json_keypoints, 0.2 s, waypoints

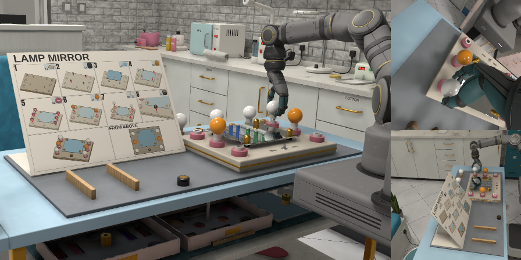R 547 -95 947, 44 -11 -89, -86 21 -46, 48, tips 13 9 105, 20 70 105, 5 70 105. Base. Camera -549 951 1234, 80 -55 -24, -56 -83 4
{"arm": {"points": [494.2, -81.9, 1053.5, 576.9, -102.2, 962.3, 517.9, -87.9, 931.2], "thumb": [13.3, 8.8, 104.7], "index": [20.3, 69.7, 105.1], "middle": [5.3, 69.5, 105.5]}, "base": [0.0, 0.0, 0.000]}

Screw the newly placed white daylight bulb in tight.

{"arm": {"points": [494.5, -81.3, 1054.2, 572.7, -101.3, 960.7, 522.4, -88.7, 934.1], "thumb": [12.3, 14.8, 104.7], "index": [20.3, 64.8, 105.1], "middle": [5.3, 64.5, 105.4]}, "base": [0.1, 0.1, 0.000]}
